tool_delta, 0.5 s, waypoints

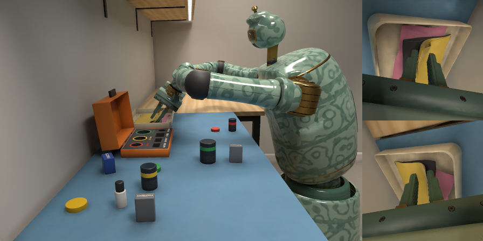R -96 262 1325, -58 82 -4, 82 58 -3, 18. L -114 264 1115, -58 81 7, -81 -58 3, 19. Base. Camera 1087, -1 24 97, 100 3 0

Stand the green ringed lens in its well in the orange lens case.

R500500491501500500504 L500500491500500500504 B500499500
